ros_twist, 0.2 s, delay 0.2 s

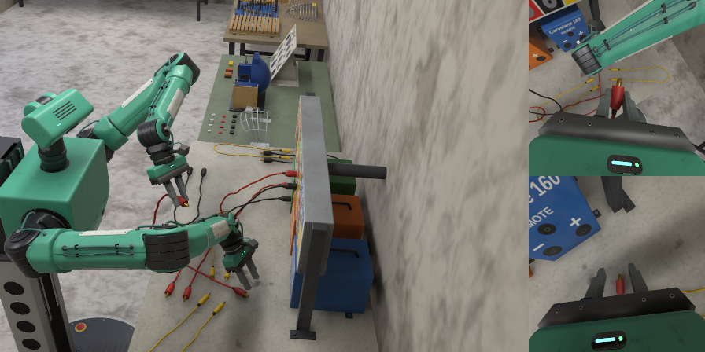R 642 -77 89, 46 -22 -86, -41 -91 1, 43. L 420 -38 361, 39 -32 -86, -64 -77 -1, 22. Base. Camera 645 -1200 1287, 1 82 -58, 100 4 7

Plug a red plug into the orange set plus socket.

right_twist: {linear: {x: -0.081, y: 0.049, z: -0.101}, angular: {x: 0.03, y: -0.01, z: -0.26}}
right_gripper: {position: 0.043}
left_twist: {linear: {x: 0.000, y: 0.000, z: 0.000}, angular: {x: 0.00, y: 0.00, z: 0.00}}
left_gripper: {position: 0.000}
cmd_vel: {linear: {x: 0.000, y: 0.000}, angular: {z: 0.00}}
